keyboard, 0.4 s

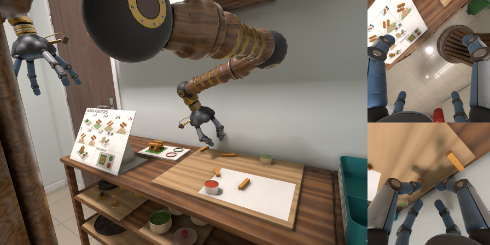R 134 314 939, 46 89 2, 60 -33 73, 51, tips 0 -36 179, 36 0 179, 0 35 179, -35 0 179. L -495 7 738, 18 98 5, 85 -14 -51, 195, tips 0 110 179, 110 0 179, 0 -110 179, -110 0 179. Camera 411, -1 23 97, 100 6 0

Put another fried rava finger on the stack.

R> d49 f17 s29 e10 j1 x1 L> d1
